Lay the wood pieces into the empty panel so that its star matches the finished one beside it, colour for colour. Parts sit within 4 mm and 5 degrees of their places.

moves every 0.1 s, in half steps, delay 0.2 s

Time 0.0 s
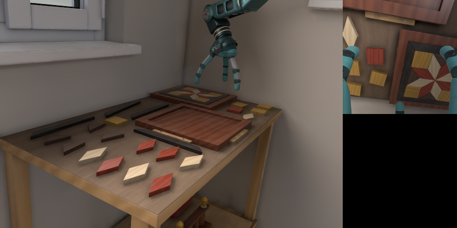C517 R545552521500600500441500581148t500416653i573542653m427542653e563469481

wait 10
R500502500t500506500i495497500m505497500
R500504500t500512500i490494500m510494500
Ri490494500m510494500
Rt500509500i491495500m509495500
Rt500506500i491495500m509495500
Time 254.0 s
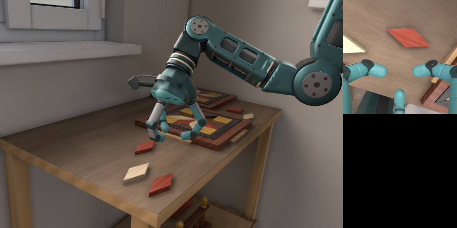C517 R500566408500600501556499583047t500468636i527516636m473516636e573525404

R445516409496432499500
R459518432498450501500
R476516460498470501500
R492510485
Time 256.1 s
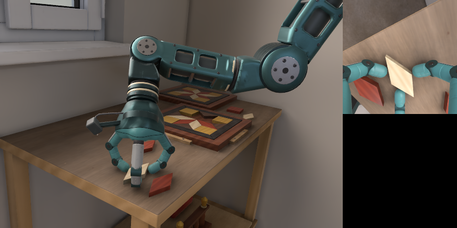C517 R486578385500600500498500600045t500469636i527515636m473515636e552519401

hold
Rt500503499i497498499
hold
hold
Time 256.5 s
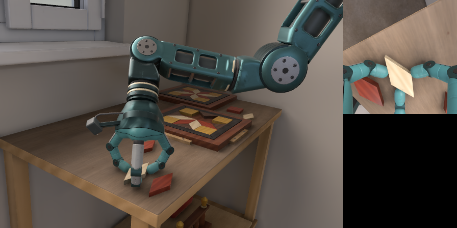C517 R486578385500600500498500600040t500471636i524514636m476514636e552519401

hold
R500496500
R500490500
R499482502
R504474507500502500500
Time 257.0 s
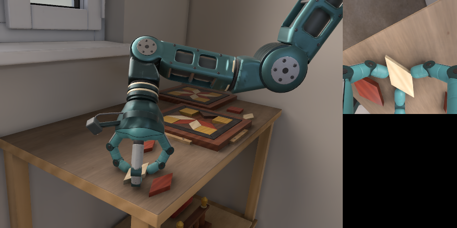C517 R486578385500600500498500600040t500472636i524514636m476514636e552519401

R520468531500510500500
R538466561500522500500
R554472587500534500500
R563478604500540500500
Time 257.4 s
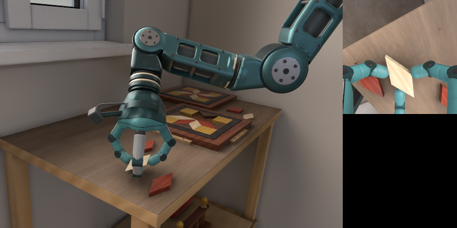C517 R487573388500600500500500600040t500472636i524514636m476514636e553520402

R568484609500546500500
R568490611501550498500
R569494612501552498500
R569496612502554499500
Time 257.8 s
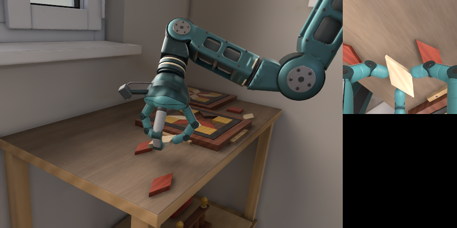C517 R499568408499600499527501596040t500472636i524514636m476514636e566524406

R569498612502556499500
R567502613502558499500
R567504613502558499500
R568506611502558499500
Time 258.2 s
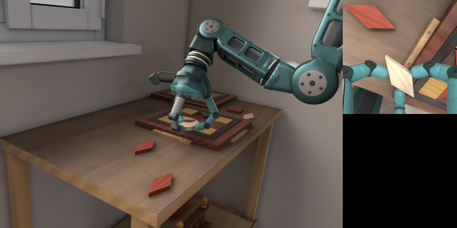C517 R514566431499600499562501579040t500472636i524514636m476514636e576526407

R565510606501554498500
R557514596501548498500
R541516572502534499500
R524514545502520499500
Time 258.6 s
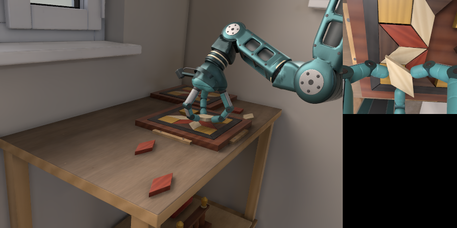C517 R527568453500600499588501548040t500472636i524514636m476514636e579526409

R509510519
hold
hold
R500500500
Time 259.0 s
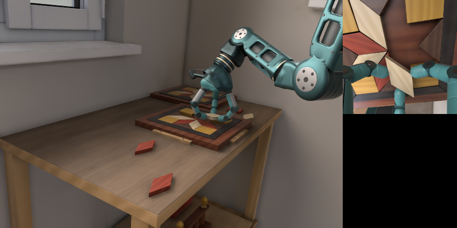C517 R533570464500600500595500532040t500472636i524514636m476514636e580526412

hold
R502502501502502501500
R500504500501504502500
R500506500
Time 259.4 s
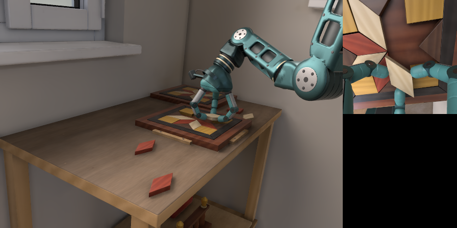C517 R533570464500600500595500533040t500472636i524514636m476514636e580526412

R499508502t500501500i497499499m503500500
R499508502
R499506502
R500504500
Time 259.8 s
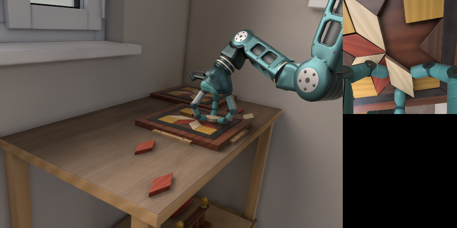C517 R533572464499600501595501531039t500472636i524514636m476514636e580526411

hold
R501502498
hold
R500500500
hold
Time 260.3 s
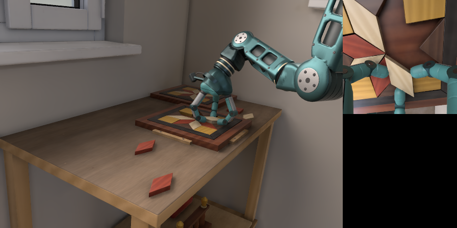C517 R533573464499600501595501531039t500472637i524514636m476514637e580526411

Ri497499499m502500499
Rt500501500i499500500m501500500
Rt500499500i501500500m499500500
Rt500498500i501501500m499501500
Rt500497500i502501500m498501500
Rt500497500i502501500m497502500
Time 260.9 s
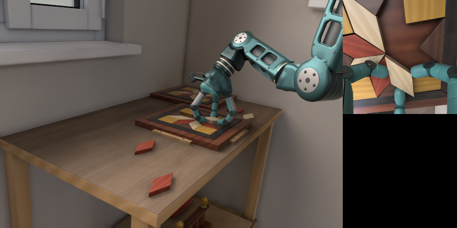C517 R533573464499600501595501531040t500471637i525515637m476514637e580526411

Ri502501500m497502500
hold
hold
hold
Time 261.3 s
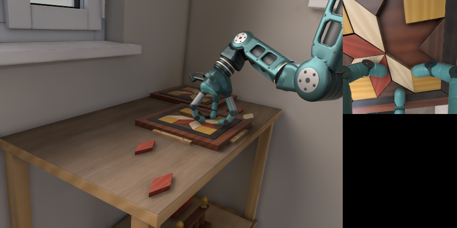C517 R533573464499600501595501531047t500468637i527516637m473516637e580526411

R500494500
R500488500
R499482496500498500500
R496478486500494500500
R483480458500484500500
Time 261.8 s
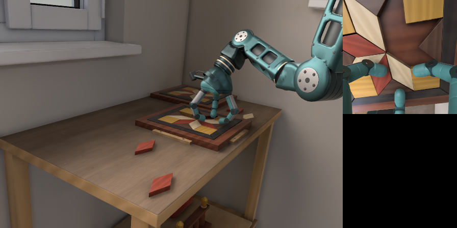C517 R533571464499600501595501531047t500468637i528516637m473516637e580526411

R469482428500472500500
R458486400500458500500
R453490384500450500500
R451494375498446499500
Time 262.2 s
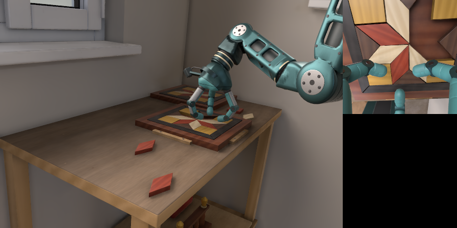C517 R529567454499600501590500544047t500468637i528516637m473516637e581526408

R450496377498444499500
R450498377498442499500
R450502377498442499500
R448502377498444499500
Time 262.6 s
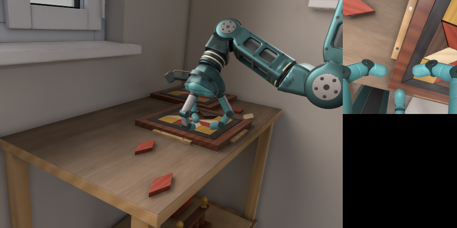C517 R519566428500600501566499575047t500468637i528516637m472516637e582526403

R448504377498446501500
R449506375498448501500
R450508377498450501500
R451512384498454499500
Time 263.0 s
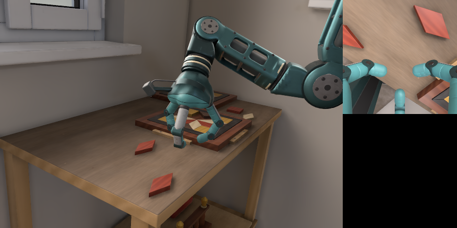C517 R509566403500600501532499595047t500468637i528516637m472516637e577526403

R456516395498462499500
R468518424498474501500
R480518455498486501500
R490510483498494501500
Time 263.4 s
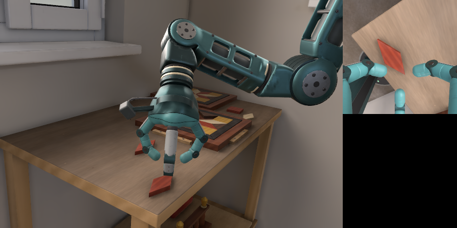C517 R500569380500600501502499600047t500468637i528516637m472516637e566524400

R497504495
hold
hold
R499510502500498500500
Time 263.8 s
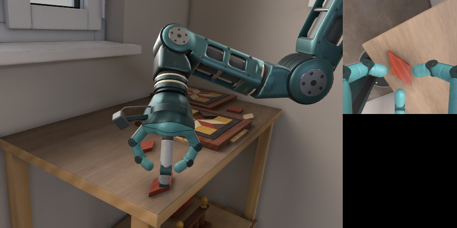C517 R499571376500600500498500600047t500468637i528516637m472516637e563524398

R499520502
R501526502
R502524501
R500520500
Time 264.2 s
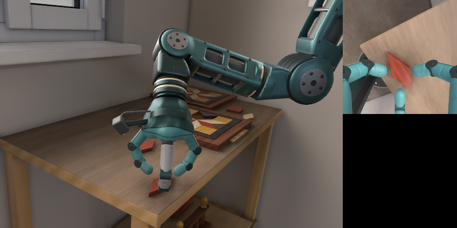C517 R499574376500600500497500600047t500468637i528516637m472516637e564524398

R500516500
hold
hold
R500500500
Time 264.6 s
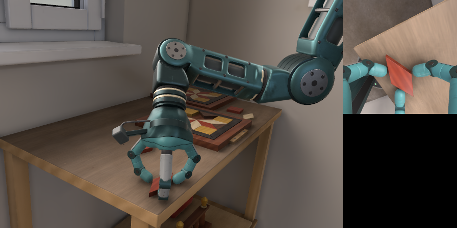C517 R499578376500600500497500600047t500468637i528516637m472516637e564524398

hold
Rt500502500i497498500m503498500
Rt500508500i492496500m507496500
Rt500502500i499499500m502499500
Rt500502499i497498499m503498499
Ri498499498
Rt500502499i496498498m503498498
